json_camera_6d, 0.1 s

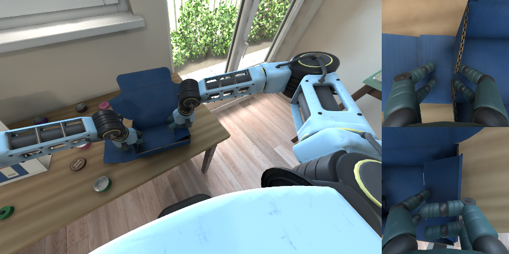R -45 -5 584, -19 44 88, 93 -19 30, 0, tips 19 -36 131, 19 -21 85, -19 -21 84, -19 -44 127. L -261 73 576, -9 36 93, 94 -27 19, 36, tips 19 26 131, 19 -26 131, -19 -24 130, -19 23 130. Base. Head -20 55. Camera 537, 0 -57 -82
{"right": {"position": [-0.045, -0.005, 0.584], "rotation": [-0.300, -0.879, 0.369, 0.934, -0.193, 0.299], "gripper": 0.000, "thumb": [0.019, -0.036, 0.131], "index": [0.019, -0.021, 0.085], "middle": [-0.019, -0.021, 0.084], "ring": [-0.019, -0.044, 0.127]}, "left": {"position": [-0.261, 0.073, 0.576], "rotation": [-0.322, -0.892, 0.317, 0.943, -0.272, 0.193], "gripper": 0.036, "thumb": [0.019, 0.026, 0.131], "index": [0.019, -0.026, 0.131], "middle": [-0.019, -0.024, 0.130], "ring": [-0.019, 0.023, 0.130]}, "base": [0.000, 0.000, 0.000], "head": [-0.355, 0.965]}

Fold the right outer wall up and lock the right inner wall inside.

{"right": {"position": [-0.044, -0.005, 0.586], "rotation": [-0.296, -0.879, 0.373, 0.931, -0.179, 0.317], "gripper": 0.000, "thumb": [0.019, -0.036, 0.131], "index": [0.019, -0.021, 0.085], "middle": [-0.019, -0.021, 0.084], "ring": [-0.019, -0.038, 0.127]}, "left": {"position": [-0.261, 0.079, 0.586], "rotation": [-0.321, -0.895, 0.308, 0.943, -0.271, 0.193], "gripper": 0.036, "thumb": [0.019, 0.027, 0.131], "index": [0.019, -0.025, 0.131], "middle": [-0.019, -0.042, 0.133], "ring": [-0.019, 0.053, 0.131]}, "base": [0.000, 0.000, 0.000], "head": [-0.355, 0.965]}
